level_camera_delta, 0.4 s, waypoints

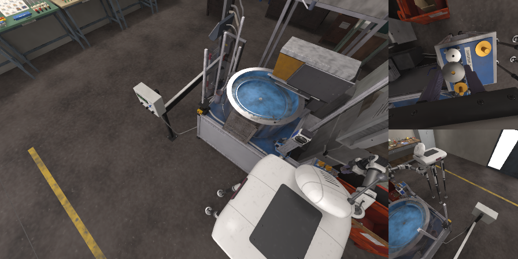R 1123 1093 233, 0 100 -1, -65 -1 -76, 44. Base. Camera 1235, -1 88 47, 100 1 0

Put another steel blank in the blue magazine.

R504541495500500500490 B500500500
